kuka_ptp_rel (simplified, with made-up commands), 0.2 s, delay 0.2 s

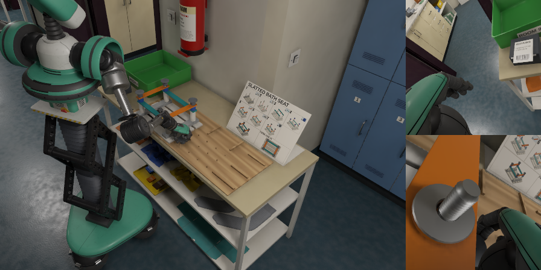R joints -37 35 1 106 -9 -51 76, 262 -423 31, 0 -1 -100, 70 -71 0, 35, tips 15 20 125, 24 72 126, 6 68 126, -10 40 66, -21 39 59. L joints 28 121 -54 138 58 -26 54, 329 378 331, 0 0 -100, -100 -1 0, 96, tips 15 12 123, 21 -106 124, 4 -106 125, -13 -107 122, -28 -104 102. Torso joints 420. Base. Camera -978 -984 1220, 72 26 -65, 35 -94 2

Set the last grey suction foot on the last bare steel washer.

R: PTP_REL {A1 -0.61, A2 0.31, A3 0.51, A4 1.12, A5 0.48, A6 -0.61, A7 -0.21}
R: GRIP(19.5)
R: SET_thumb({thumb_x 0.0, thumb_y 1.0, thumb_z -0.1})
R: SET_index({index_x 0.3, index_y -2.2, index_z 0.0})
R: SET_middle({middle_x 0.0, middle_y -2.0, middle_z -0.2})
R: SET_ring({ring_x 0.0, ring_y 0.0, ring_z -1.3})
R: SET_little({little_x 0.5, little_y 0.1, little_z -1.1})
